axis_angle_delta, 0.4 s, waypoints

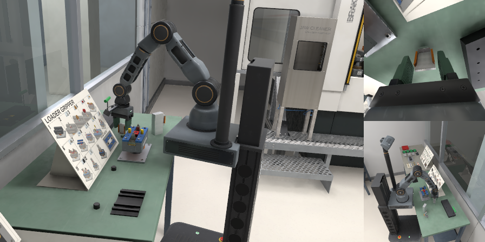R 462 31 928, 0 0 -100, 100 -8 0, 53. Base. Camera -263 1348 1516, 28 -89 -34, -94 -32 6

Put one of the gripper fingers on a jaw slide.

position: 0.0 0.0 -0.3; rotation: 0.09 -0.99 0.09 0.1; gripper: 2.6
base: 0.0 0.0 0.0
